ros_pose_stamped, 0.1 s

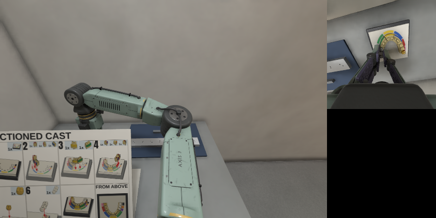R 622 373 63, 0 0 -100, 6 100 0, 8. Base. Camera 244 12 518, 83 12 -54, 14 -99 0
pose: {position: {x: 0.6219, y: 0.3729, z: 0.0631}, orientation: {x: 0.029, y: 1.000, z: 0.000, w: 0.001}}
gripper: {position: 0.0084}
base: {forward: 0.0000, left: 0.0000, turn_left: 0.000}

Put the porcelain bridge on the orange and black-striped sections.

pose: {position: {x: 0.6219, y: 0.3729, z: 0.0611}, orientation: {x: 0.033, y: 0.999, z: 0.000, w: 0.001}}
gripper: {position: 0.0185}
